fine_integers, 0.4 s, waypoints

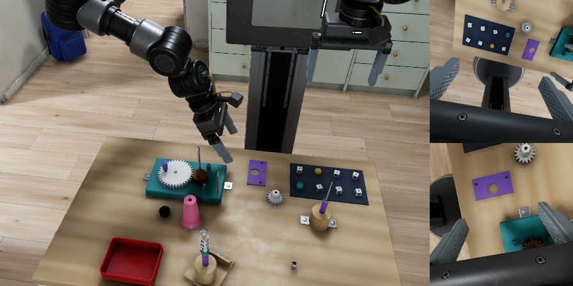R 421 -134 901, 1 46 -89, 100 -2 0, 96. L 450 84 1140, 0 0 -100, 0 -100 0, 110. Base. Camera 1091 -86 1554, -71 -9 -70, -12 99 0
42057,-13378,90136,-19806,-19422,-4816,9629,44951,8407,114008,31411,7,-12,11000,0,0,0

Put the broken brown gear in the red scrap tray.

45564,-19597,89668,-19570,-19160,-5108,3551,44983,8369,114009,31416,8,-12,11000,4,0,2
